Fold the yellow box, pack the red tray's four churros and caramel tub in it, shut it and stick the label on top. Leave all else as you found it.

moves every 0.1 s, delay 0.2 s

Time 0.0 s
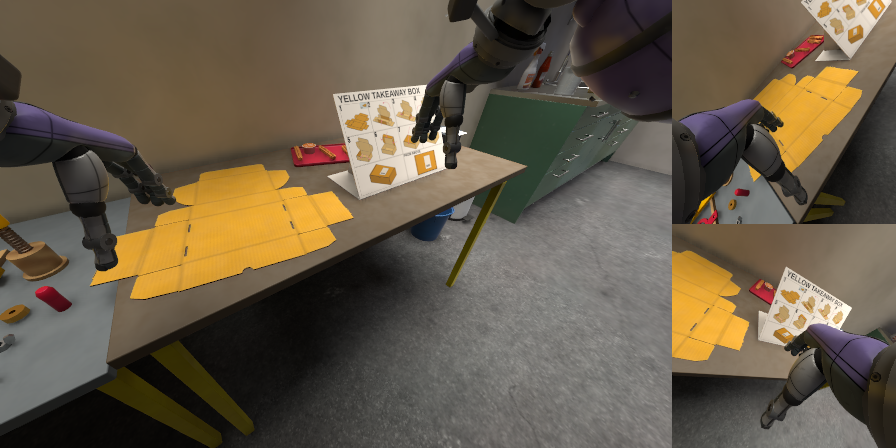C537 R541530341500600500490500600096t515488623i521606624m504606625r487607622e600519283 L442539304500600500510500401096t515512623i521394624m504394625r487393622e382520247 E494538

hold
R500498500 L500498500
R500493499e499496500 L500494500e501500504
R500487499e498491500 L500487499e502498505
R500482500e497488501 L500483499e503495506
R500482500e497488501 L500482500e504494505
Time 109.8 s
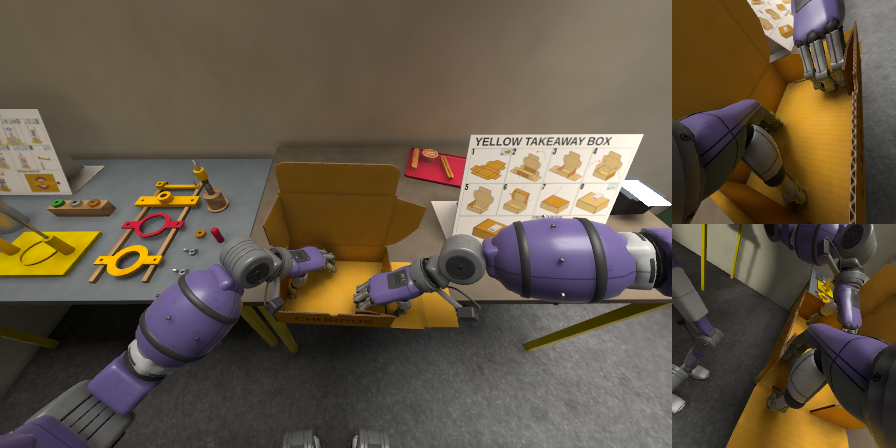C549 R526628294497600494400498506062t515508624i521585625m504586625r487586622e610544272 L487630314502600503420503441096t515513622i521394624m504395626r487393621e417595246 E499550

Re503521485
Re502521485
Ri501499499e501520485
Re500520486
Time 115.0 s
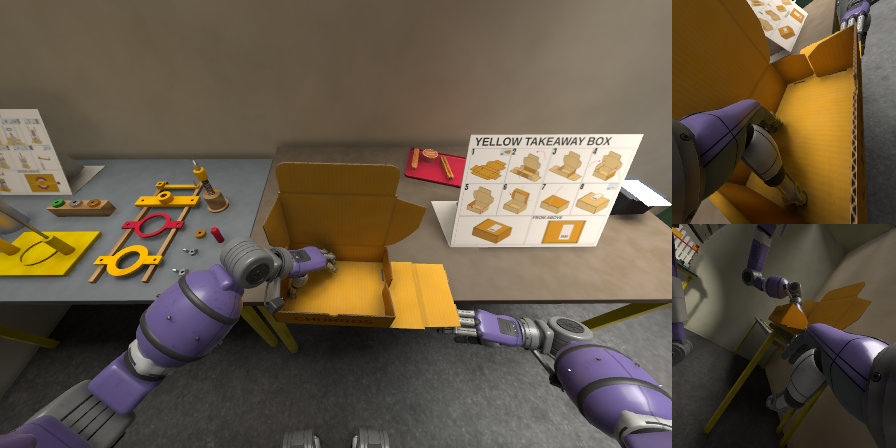C549 R573650287437576515426435517062t515508624i521585625m504586625r487586622e597589226 L488630315502600504419504441096t515514622i521394624m504395626r487394622e417595246 E499550

R479479509500499500500
R480475505500497500500e507493489
R481471504500496500500 Lm500507502
R482471503500496500500 Lt500493502
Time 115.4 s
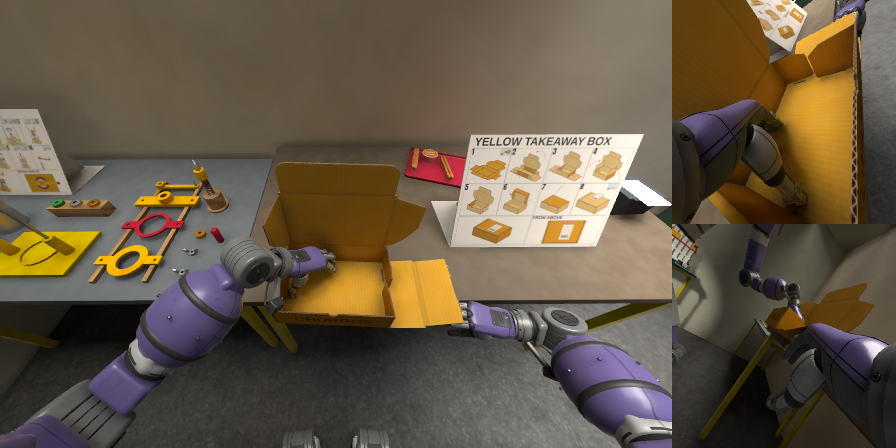C549 R565642290437577514425436516062t515508624i521585625m504585625r487586622e599587222 L488630315502600503419504441096t515514622i521394624m504395625r487394622e417595246 E499550

R483472503500496500500
R483472504500494501500
R482473506500494501500 Lt500493501m501506501
R479474507500494500500
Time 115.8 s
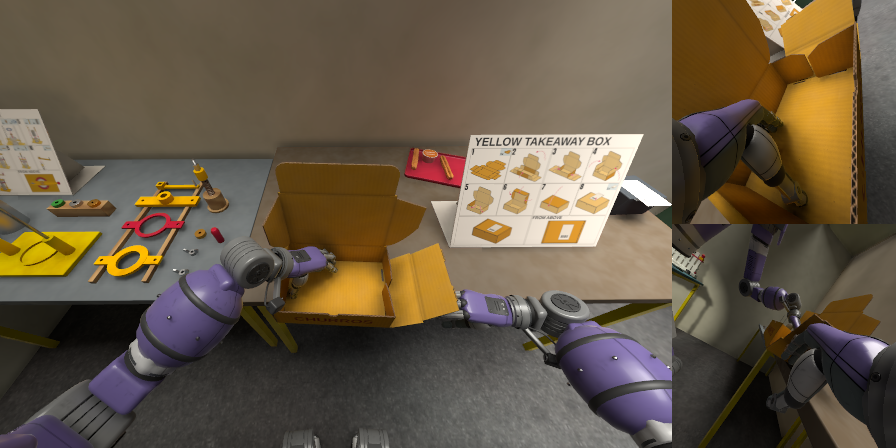C549 R558629291436577509424436510062t515508624i521585625m504585625r487586622e602585220 L488630315502600504419504441096t515514622i521394624m504395626r487394622e417595246 E499550

R478476511500495500500 Lm501505501
R479478515500496500500 Lt500494501
R480480519500497500500 Lm500506502
R481481520m500502500e499500519
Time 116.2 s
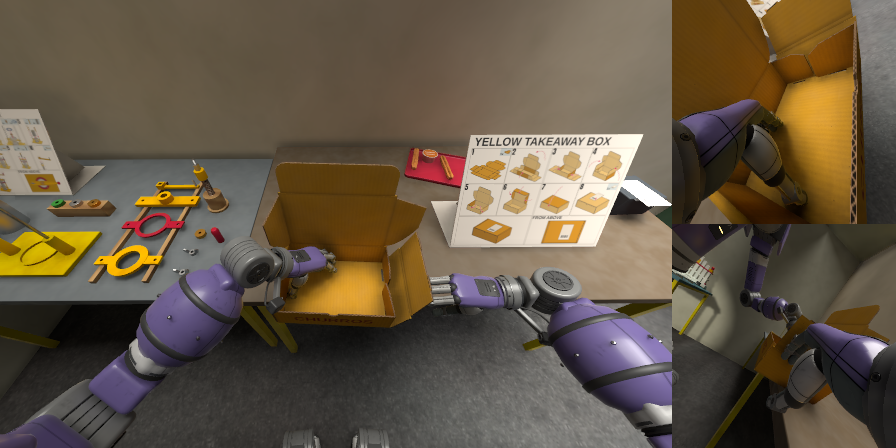C549 R549619296436577504423436505061t515508624i521585625m504584625r487586622e602584225 L487630315502600503419503441096t515514621i521394624m504394625r487394622e418595246 E499550

R482482518
R483483515m500503500
R482487512
R480490511500501498500
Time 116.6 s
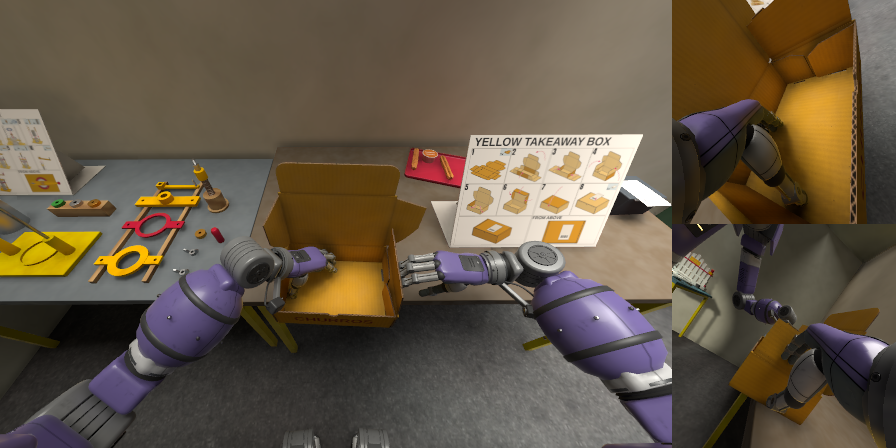C549 R541610303436577503423436503061t515508624i521584625m504585625r487586622e602585233 L487630315502600503419504441096t515514621i521394624m504394625r487394622e417595246 E499550

R478497509500501496500
R476506505499500494500i500503501m499502501
R479512503499500494500i500504501 Lm500505501
R482514503500500494500
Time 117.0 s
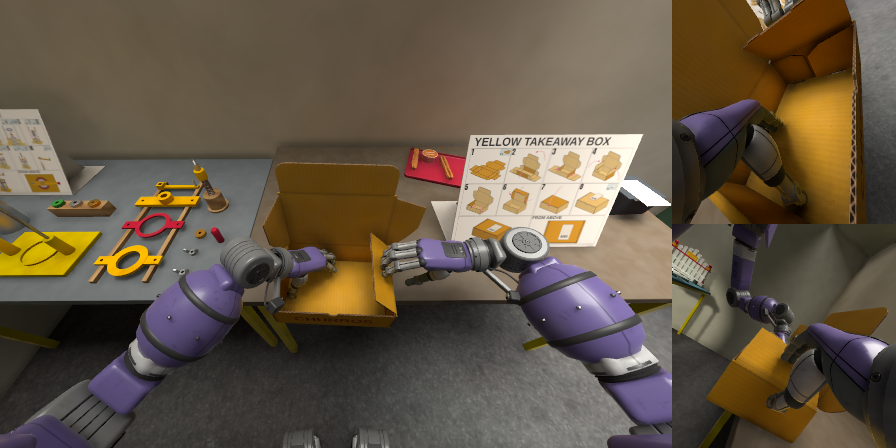C549 R532609306440580503420440504061t515508624i521584625m504585625r487586622e599586237 L487630315502600503419504441096t515514621i521394624m504394625r487394622e417595246 E499550

R487515502500500492500i500500499
R492515501500500489500 Lm500505502
R496511501500500491500i500502500
Rt500505500i500500501m501498500r500496500
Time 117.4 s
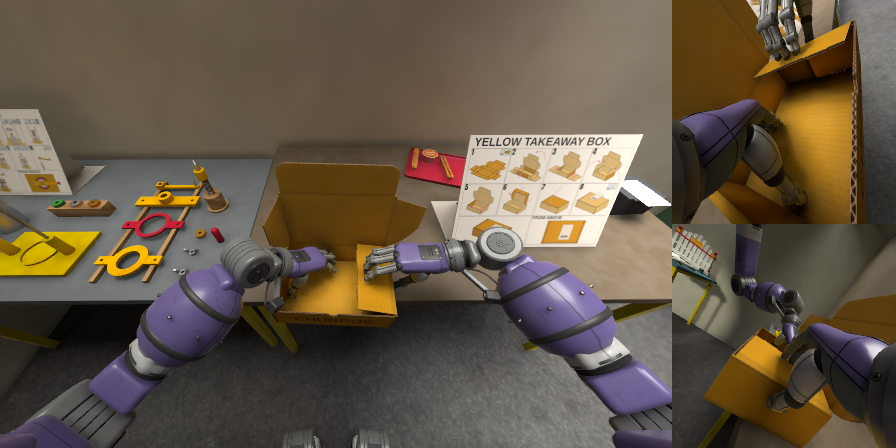C549 R527614307448586503415448504063t515508624i521586625m503586626r487586622e598587239 L487630314502600503419503441096t515514621i521394624m504394625r487394622e417595246 E499550

Rt500508500i500498501m501497500
R500502501499500499500
hold
R500501501500500500500i500498499m500497499 Lm500504501
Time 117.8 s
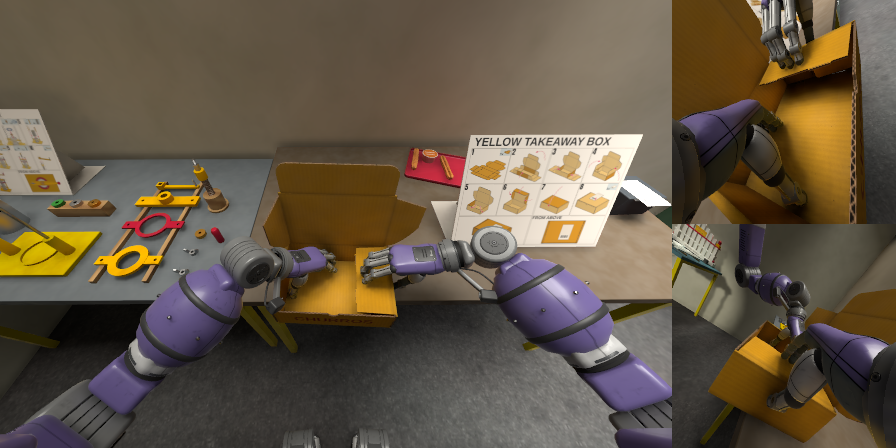C549 R527616307454589503411454504061t515510625i521586626m504587626r487582622e598586241 L487630315502600503419504441096t515514621i521394624m504394625r487394622e417595246 E499550

hold
R499501501t501506500i500498500m500496500r500499500
Rt501507500i500498500m500496500r500498500 Lt501494501
Rt501505500m500497500
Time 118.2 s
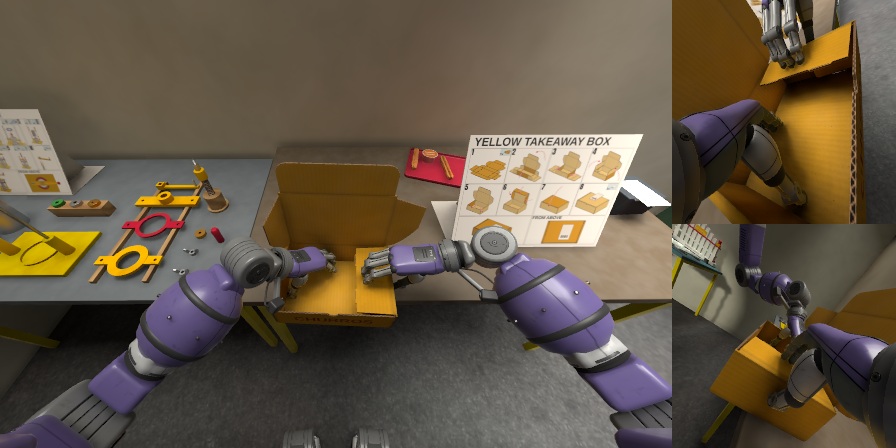C549 R527616307454589503411454504059t515511625i521585625m504586625r487582622e598586241 L487630315502600503419503441096t515514621i521394624m504394625r487394622e417595246 E499550

Rt501504500i500499500
hold
Rt500503500i500501500m500498500
Rt500502500m500499500
Ri500501500
Rt501502500i500501500
Lm501504502
Rt500502500
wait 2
R497503501499500498500t501505500i500499500
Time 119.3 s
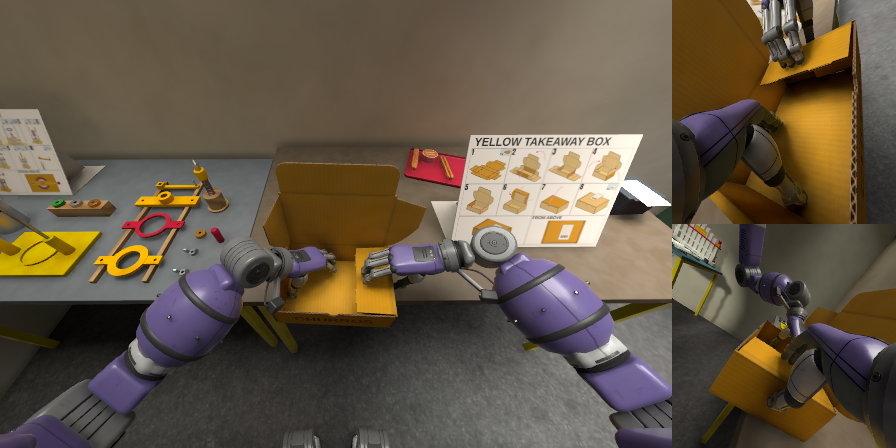C549 R527616307454589503411454504060t515510625i521585626m504585625r487580622e598586241 L487630315502600503419504441096t515513621i521394624m504394625r487394622e417595246 E499550

R496504501499500496500t501509500i500497500m500498500
R496505501500500494500 Lm500504501
R497508500500500492500
R498509501499500491500
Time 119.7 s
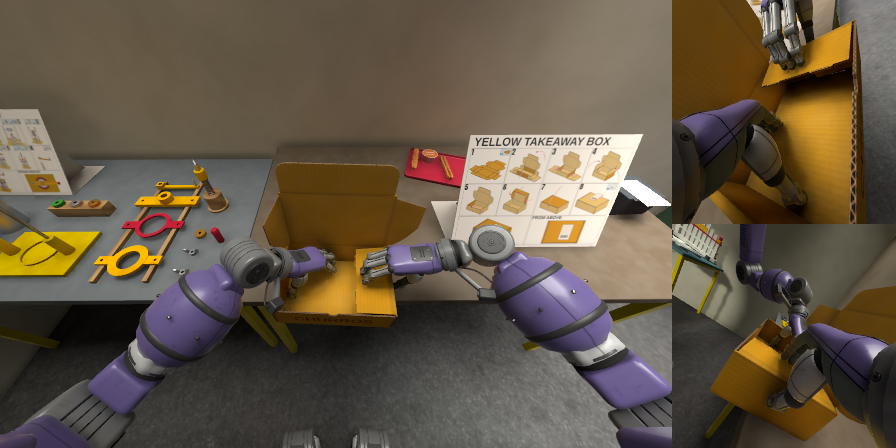C549 R526617307459591503409459505058t515510625i521583626m504584625r487580622e598586242 L487630315502600503419504441096t515514621i521394624m504394625r487394622e417595246 E499550

R498510501499500490500
R498510501499500488500t501505500i500498500m500498500
R498510500499500488500t501503500
R499510500499500489500
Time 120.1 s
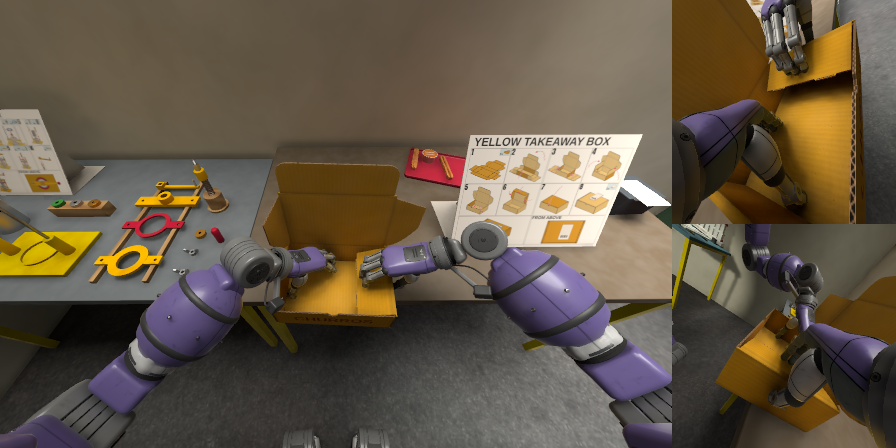C549 R527619307474597502404474505053t515515624i521583625m504583625r487580622e599584245 L487630315502600503419503441096t515513621i521394624m504394625r487394622e417595246 E499550

R500509500499500491500t501505500i500496500m500495500r500496500
R501509501499500492500t501506500
R502508501499500492500i500497500m500495500r500495500
R503507501500500493500t500505499i500497500m500496500r500496500
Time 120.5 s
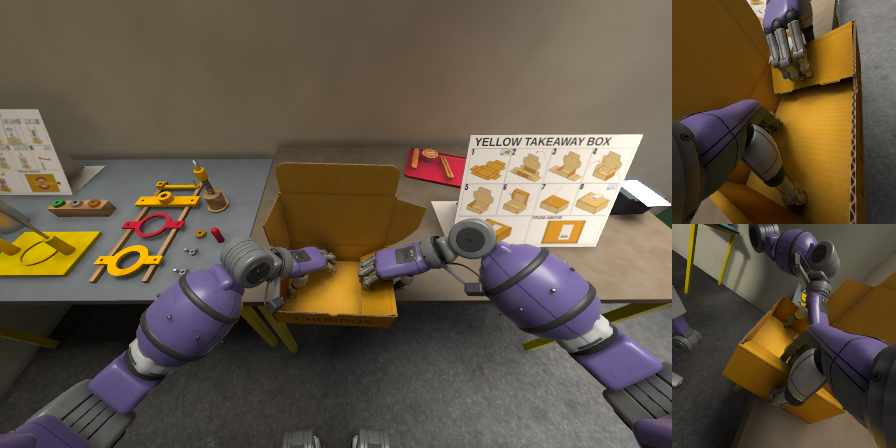C549 R528622306488599501401488505045t516518624i521578625m504579625r487577622e599583248 L487630315502600503419503441096t515513621i521394624m504394625r487394622e417595246 E499550

R503507501500500494500t500505499i500497500m500496500r500496500
R503512501499500494500t500505499i500497500m500496500r500496500 Lm500504502
R504517501499500495500t499504500
R503513501500500497500t499504500i500498500m500498500
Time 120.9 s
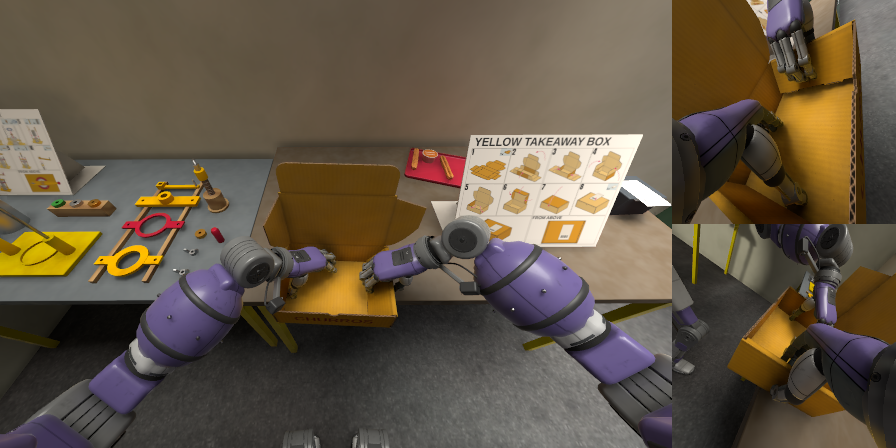C549 R529625306497600500400497505035t516524623i521574625m504574625r487573622e598583250 L487630315502600503419503441096t515513621i521394624m504394625r487394622e417595246 E499550

R502507501i500498500m500498500r500499500
R501503501500500499500t500504500i500497500m500497500r500499500 Lt501495501m499503501
Rt500505499i500496500m500497500r500498500
Rt501507499i500495500m500496500
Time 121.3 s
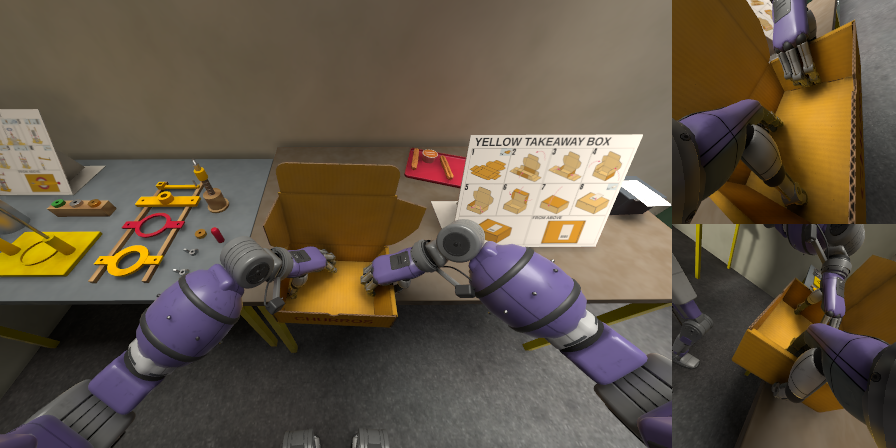C549 R530628306499600500400499505030t515527624i521572625m504572625r487571622e598584250 L487630315502600503419504441096t515513621i521394624m504394626r487394622e417595246 E499550

Rt501508498i500495499m500496500
R501502501500500501500t501509498i500494499m500495500r500498499
R502501501t501511497i500494498m500495499
R503501501500500502500t501512497i500494499m500495499r500498500
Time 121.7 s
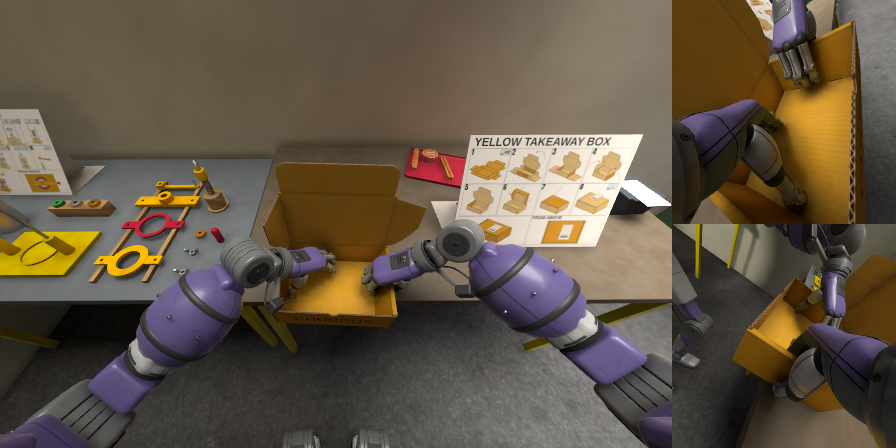C549 R530628306499600500400499505025t515529623i521570625m504569625r487569622e598583250 L487630314502600503419504441096t515513621i521394624m504394625r487394622e417595246 E499550

R502501501500500502500t501513497i500493499m500495499
R502501501499500502500t501513496i500492498m500494498
R503501501499500502500t501514496i500490498m500493498r500497499 Lt502495501m500503501
R503500501500500502500t501515495i500489497m500492497r501496499
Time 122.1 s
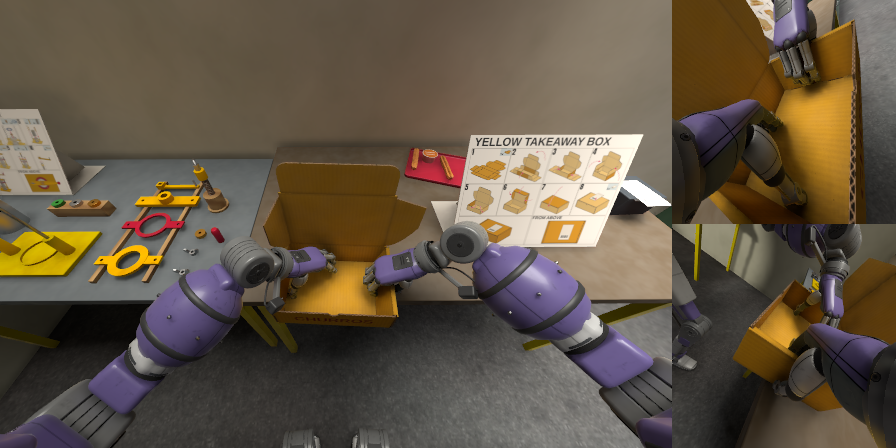C549 R530628306496600500400496505023t515531623i521569625m504569625r487569622e599583249 L487630314502600503419504441096t515513621i521394624m504394625r487394622e417595246 E499550

R502500501500501502500t501515495m500492498
R502500501500501503500t502515495i500490497m500492498
R501499501t502516495i500491498r500497499
R500499501500500501500t502516494i499490497m501494498
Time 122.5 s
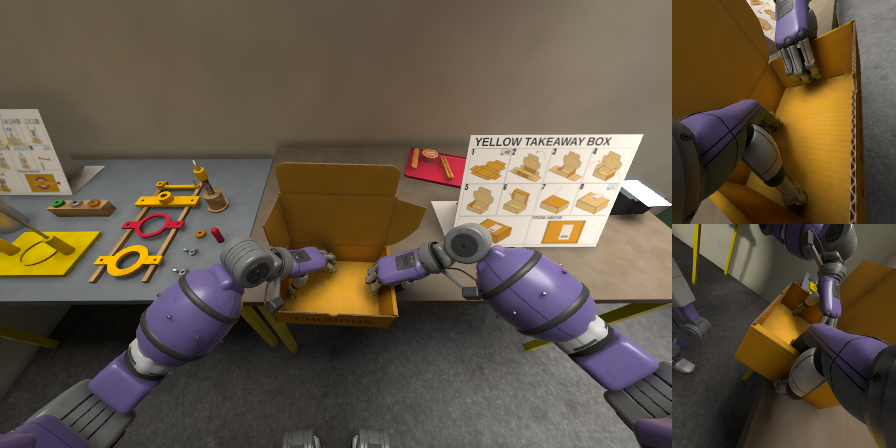C549 R531628306492600500400492506015t515535622i521565624m504565624r488566621e599583247 L487630314502600503419503441096t515513621i521394624m504394625r487394622e417595246 E499550

Rt502517494i499490497m501493498r500498500
Rt502518493i499490497
Rt502519492m500494498
Rt503521492i500490497m500493498r500498500
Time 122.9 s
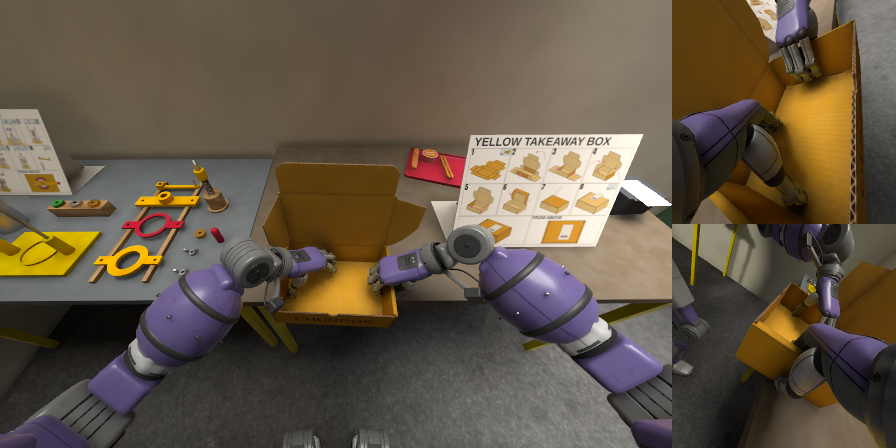C549 R532628306492600500401492506010t515537622i520562624m505562624r488563621e600583247 L487630314502600503419503441096t515514621i521394624m504394625r487394622e417595246 E499550

Rt503522491i500489497
Rt503523490i500488496m500492497
Rt503525489i500487496m500492497r500498500
Rt503525489r500498500
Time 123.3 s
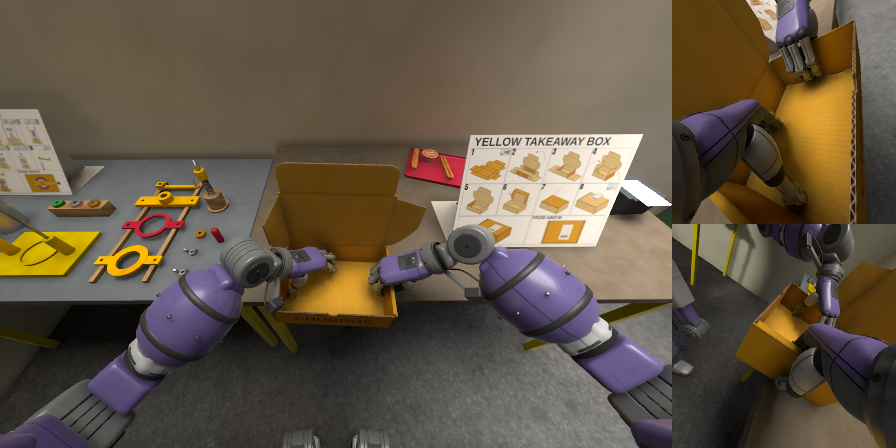C549 R532628306492600500400492506004t515539622i520558624m504559624r488562621e600583247 L487630315502600503419503441096t515514621i521394624m504394625r487394622e417595246 E499550

R497498501500500499500t502517493i500492497m500496498
R497497501500500495500t500504498i499498499m500499499r500501500
R497492501500499493500t500499500i499501500m500501500r500502500 Lm500502502
R497480501500500495500t500499500i500502500m500502500r500503500 Lt503495501
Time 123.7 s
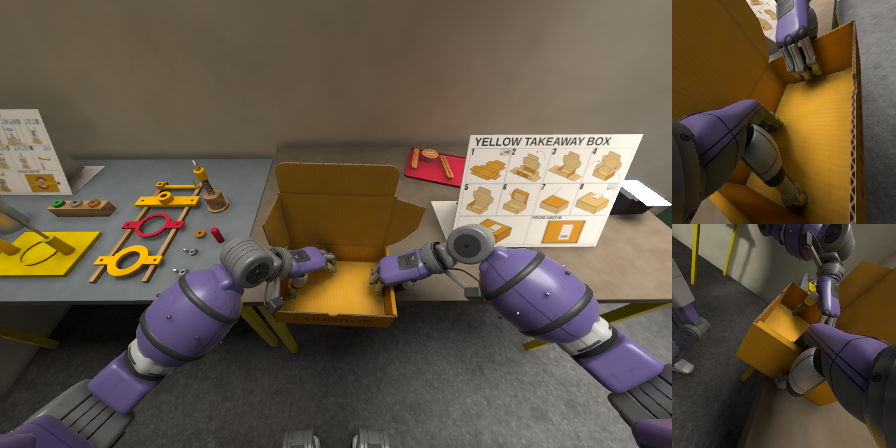C549 R532628306495600500400495506005t515539623i521559624m504559624r488560621e599583248 L487630315502600503419503441096t515514621i521394624m504394625r487394622e417595246 E499550

R498469501500500498500t500499500i500502500m500503500r500503500
R500465501t500500499i500503500m500503500r500504500
R503467500t500494499i500507500m500506500r500506500
R511475497t500490500i500507501m500506501 Lm500502501
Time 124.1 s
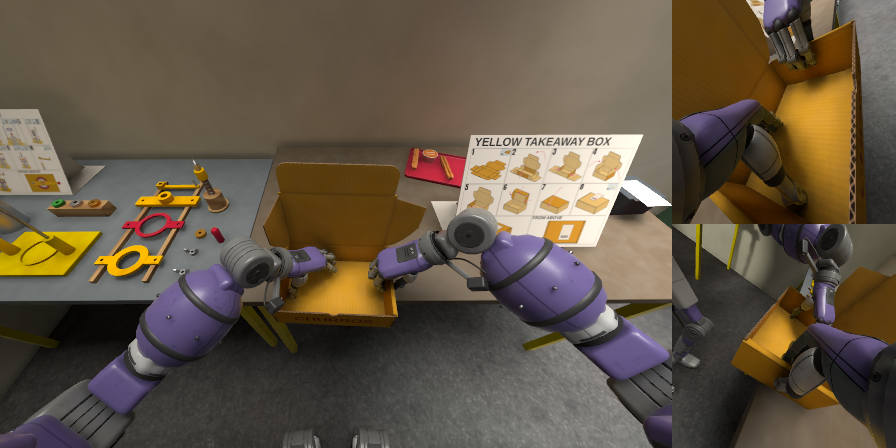C549 R532616306500600501400500505012t515535623i520561624m504562624r488564621e601580252 L487630315502600503419504441096t515514621i521394624m504394626r487394622e417595246 E499550

R516485495t500490501m500505501r500503501
R511500497t500494502i500503501m500503501r500502501
R504510500t500498501
R501514502
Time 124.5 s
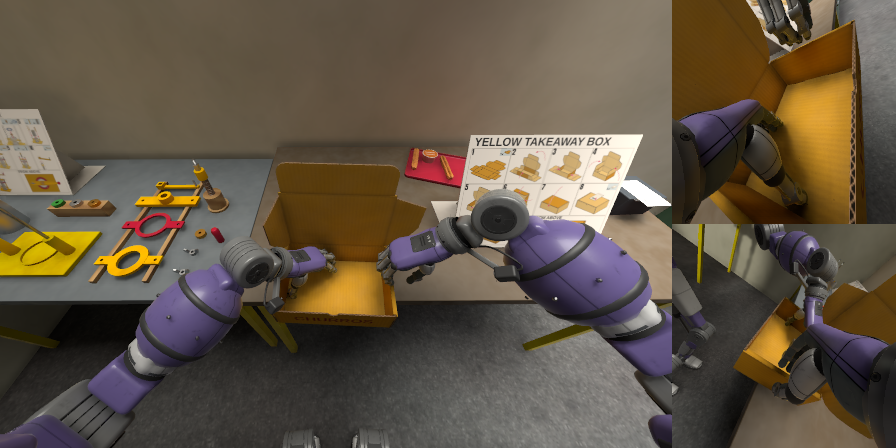C549 R536609304500600501400500505028t515525624i521568625m504568625r488569622e605576250 L487630315502600503419504441096t515514621i521394624m504394626r487394622e417595246 E499550

R500514501m500501500
Ri500503501 Lm500502500
R502512501499500498500i500504502m500503501
Ri500505502m500503502
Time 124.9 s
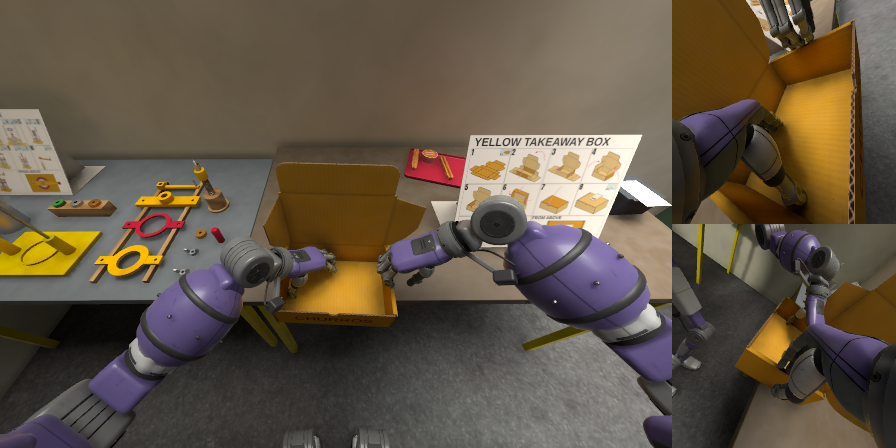C549 R536611305498600501400498505027t515525624i521566624m504567624r488570622e605576250 L487630315502600503419504441096t515513621i521394624m504393625r487394622e418595247 E499550

Ri500506502m500504502
hold
Ri500507502m500504502
Ri500508502m500505502 Lt504495501m500503502
Ri500508503
Ri500509503
Rm499505503
hold
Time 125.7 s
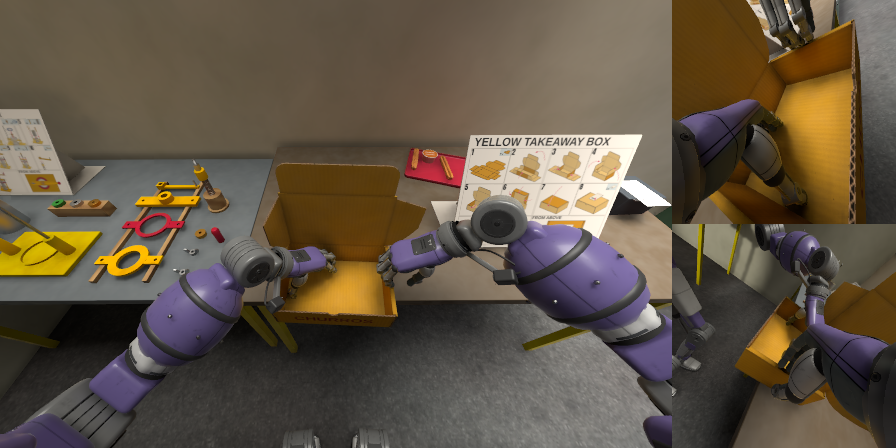C549 R536611305497600500400497505029t515525624i521567625m504569625r488570622e605576250 L487630315502600503419503441096t515513621i521394624m504393625r487394622e418595247 E499550

Ri501510502
hold
Ri501511502
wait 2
R501496501t500495500i500517501m500509501r500505500
R504482501499501498500t500489500i500525500m500516501r500510500 Lm500504501
R515481504501506504500t500485500i500515498m500516499r500513500
R528491505502510510500t500488500i500503499m500508499r500511500
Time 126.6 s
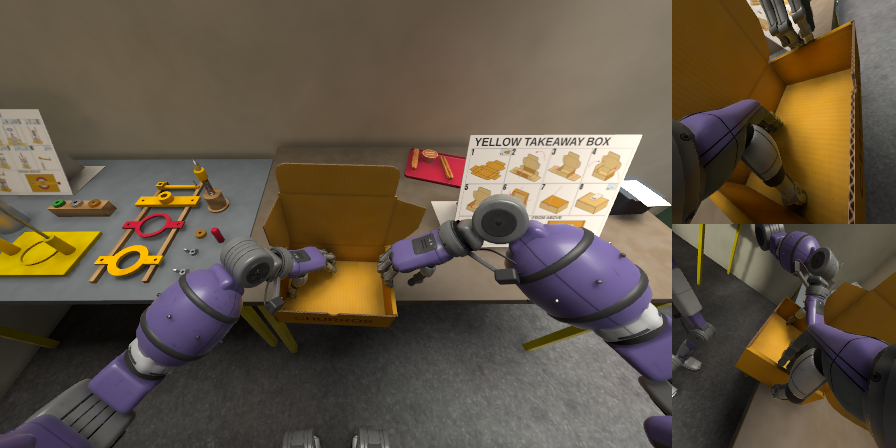C549 R536609304499600500400499505040t515522624i521580627m504575627r488572622e606575250 L487630314502600503419503442096t515513621i521394624m504393625r487394622e417595246 E499550

R534498506502512512500i500497500m500501499
R534499507502513512500i500496500
R534499509503514512500
R532499514503513512500
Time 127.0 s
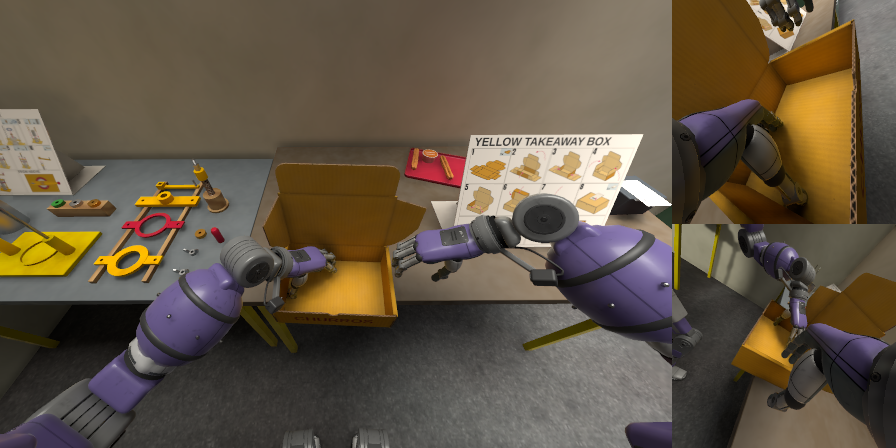C549 R548604306485599504403484520063t515509624i521587625m504586626r488585622e614568237 L487630315502600503419503442096t516513621i521394624m504394625r487394622e417595246 E499550

R527499527503513510500
R520498541502513507500
R511497548502512505500
R502497547502511504500
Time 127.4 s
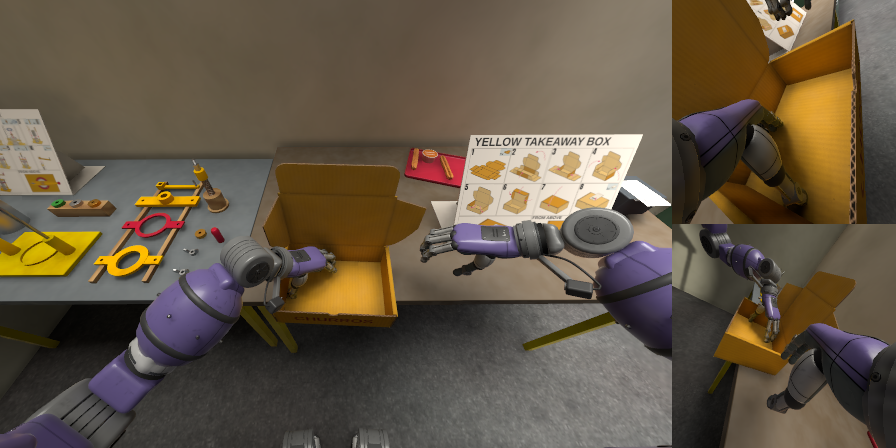C549 R560603315470594514413467537062t515508624i521585625m504585625r488585622e614570233 L487630315502600503419503442096t516513621i521394624m504393625r487394622e417595247 E499550

R484499531501507502500
R470500512
R476501490 Lm500504502
R490500473
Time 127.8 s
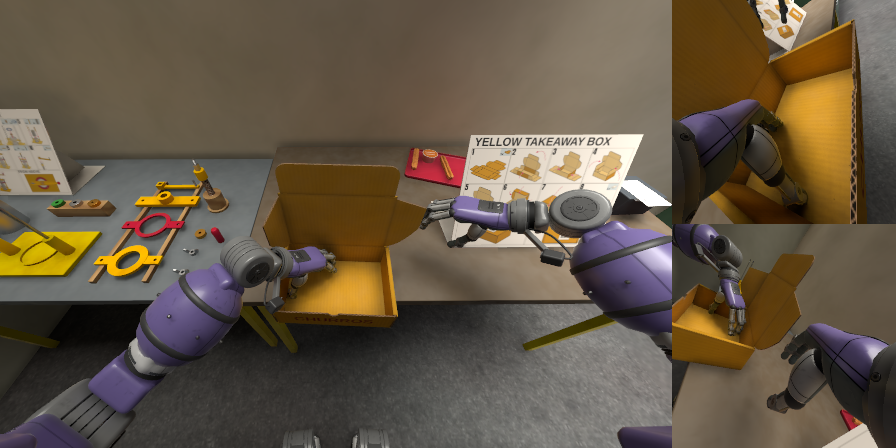C549 R558602331467593519421462548062t515508624i521585625m504585625r488585622e609574242 L487630315502600503419503442096t516513621i521394624m504394625r487394622e417595246 E499550

R496501466e515488469
R494501465500499500500 Lr500499500
R488500470500493500500i500501500
R482500477500486500500
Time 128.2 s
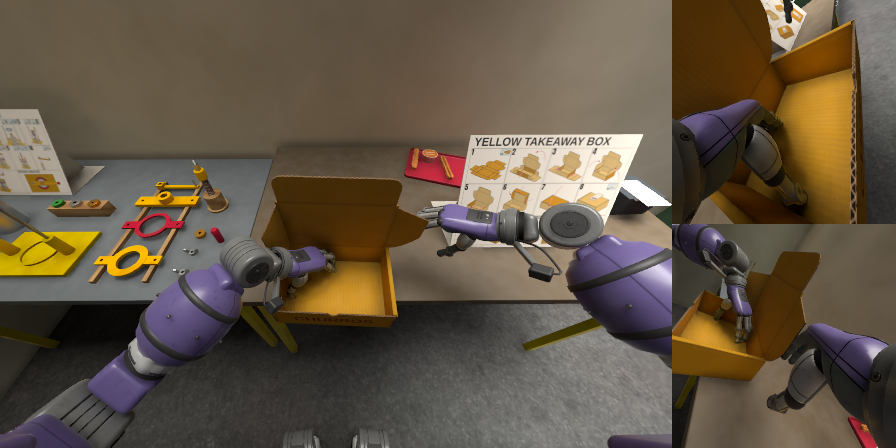C549 R553602320468593520421462548062t515508624i521585625m504585625r488585622e614570231 L487630314502600503419504442096t515513621i521394624m505394625r488394622e417595246 E499550

R479500484500482500500 Lm497504501
R477500490500482500500
R473501492499482500500i502503500
R470502493499484500500 Lr499499500
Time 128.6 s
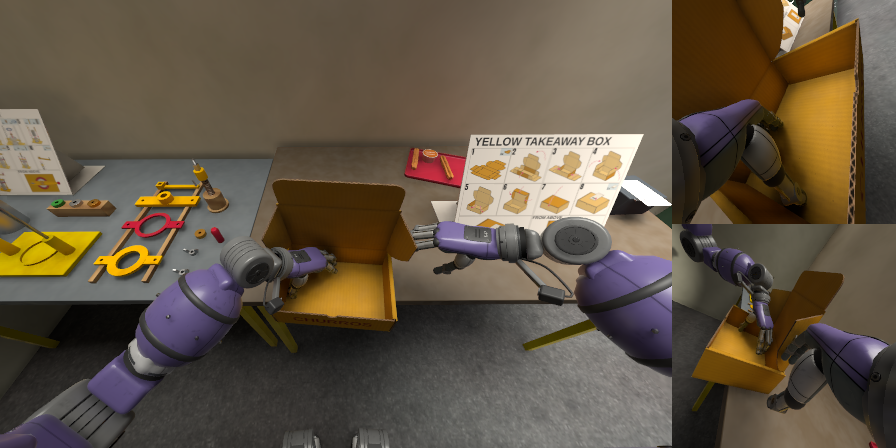C549 R545602310465593513413462531061t515508624i520584625m504585625r488585622e612572234 L487630314502600503418503442096t514513621i521394624m506393625r488394622e417595246 E499550

R469501500500489500500i500500501m501503500 Lm497504501
R471500508500495500500i499499500 Lm498504502
R481500508500498500500r499503500
hold
